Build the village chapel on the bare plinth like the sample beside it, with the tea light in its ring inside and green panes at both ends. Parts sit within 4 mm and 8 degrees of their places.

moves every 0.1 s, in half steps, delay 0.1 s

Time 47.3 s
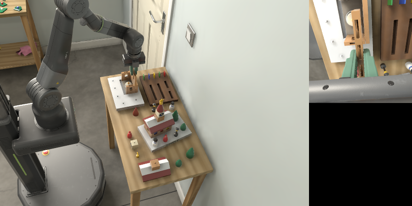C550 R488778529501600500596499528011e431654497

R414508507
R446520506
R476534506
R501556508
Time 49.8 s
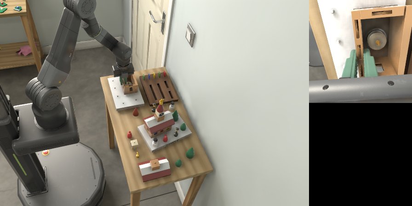C550 R480803533500600500596500529011e439664511

R498500498500500500500
hold
hold
R500484498
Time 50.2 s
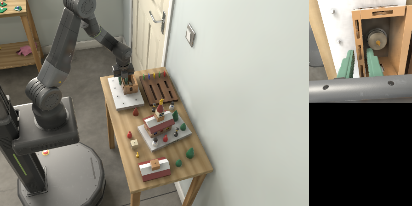C550 R480803533500600500596500529022e439664511

R500458498
R500432500500500500494
R504412502
R521416510
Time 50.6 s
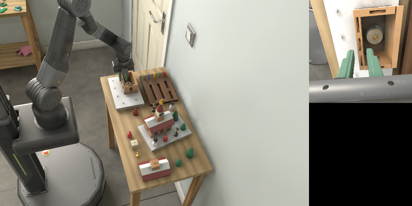C550 R481789533500600500596500529022e433657504

R544440523
R567478537
R584514546
R592536549
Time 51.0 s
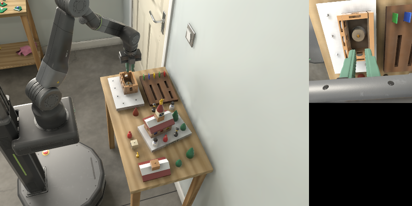C550 R494783541500600500596501529016e438661506

R594544549
R592546549502502498500
R592546547
R588546547
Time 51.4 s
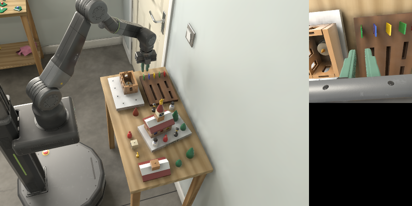C550 R515794552500600500596500529016e453676516

R586544546
R573536538
R556528528
R533516517
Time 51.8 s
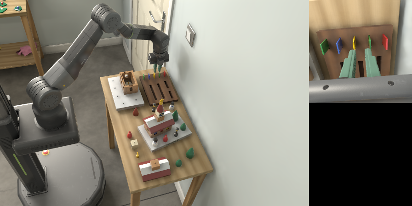C550 R531802561500600500596500529016e464692523

R513506507
hold
hold
R500508498500502500500
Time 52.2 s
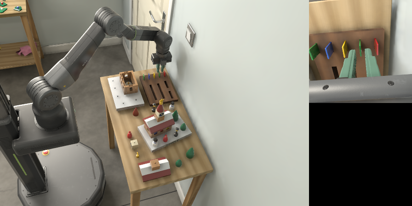C550 R533803562500600500596500529016e465693524

R500518498
R500518498500502500500
R498514498500502500496
R498508498
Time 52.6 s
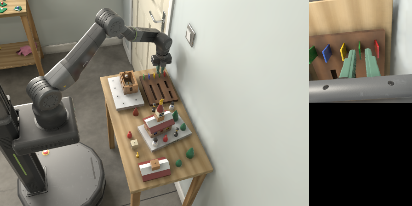C550 R533807562500600500596500527016e466695525

R498502498500500500496
hold
R500498496500500500497
hold
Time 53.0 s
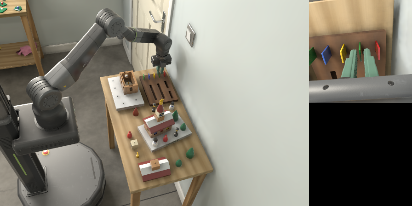C550 R533808562500600500596500527012e467696525

hold
hold
hold
R498496498502500500497
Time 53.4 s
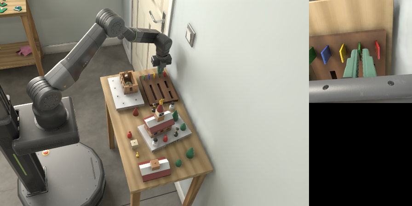C550 R533808562500600500596500527007e467696525

hold
hold
R500494498
R500470498500500500497
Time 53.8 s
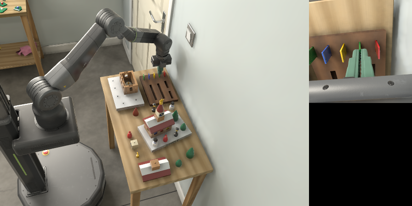C550 R533807562500600500596500527002e467696525

R496438498500502500500
R484410495500518500500
R465398491500540500505
R441416487500566500500
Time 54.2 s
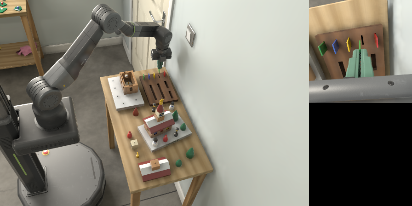C550 R530790561500600500599500512002e460685520

R420446482500584500500
R414472481498592500500
R414484481500596502500
R412492481500596502500
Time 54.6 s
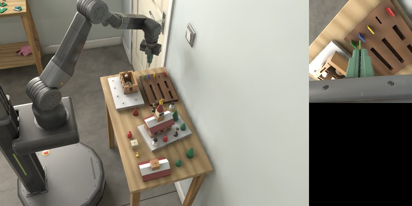C550 R514782558501600500589500455002e450674516

R410494479500594502500
R402498478500586500500
R398504478500574500500
R416514480500544502500
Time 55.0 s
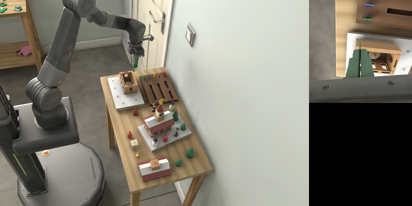C550 R494782553501600500541500409002e438664512

R445522486500516502500
R473516492
R492504497
hold
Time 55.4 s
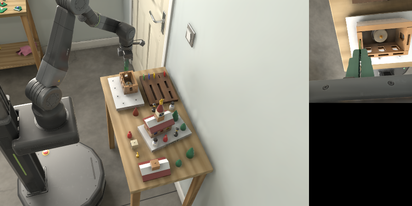C550 R483785551500600500529500404002e433661511

hold
R498504498
R496508496
R496508496
R498508498
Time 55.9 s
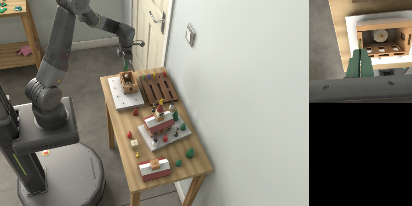C550 R483787551500600500529500404002e433661511

R498508498
R498508498
R500506498
R500508498
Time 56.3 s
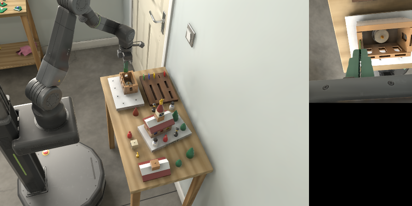C550 R483788551500600500529500404002e433662512

hold
hold
R500498498
R500488498
hold
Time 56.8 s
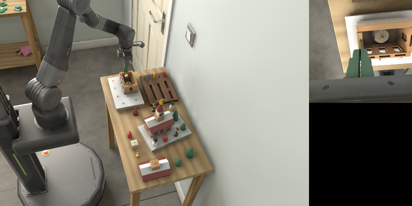C550 R483787551500600500529500404002e433661512

hold
R500500498
R500504498
R500506498
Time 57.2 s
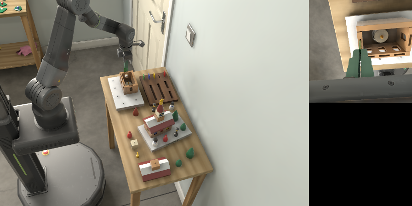C550 R483787551500600500529500404002e433662512

R500508498
R498506498
R498506498
hold
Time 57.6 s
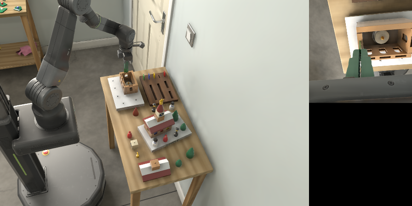C550 R483789551500600500529500404002e434662513

hold
hold
R500510498
R500524498
R498530498
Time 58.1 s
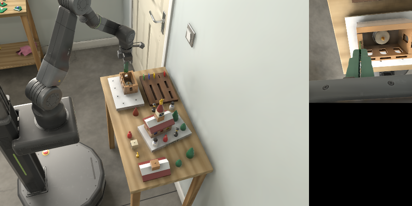C550 R483791551500600500529500404002e435664514

R498530498
R500522498
R500512496
R498504498
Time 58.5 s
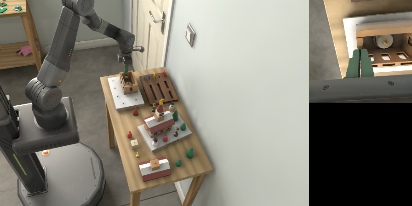C550 R483797551500600500529500404002e437666517

R498500498
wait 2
R498498498500500500512
hold
R500498498
